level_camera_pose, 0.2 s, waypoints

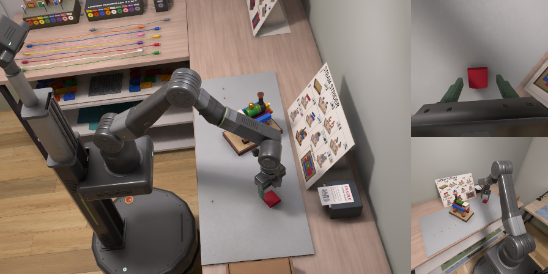R 70 1485 926, 0 100 1, 80 0 59, 72. Base. Camera 1548, -9 77 63, 99 12 0
R518871482500600501580500559072 B500500500

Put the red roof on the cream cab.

R518875479499600500583501556072
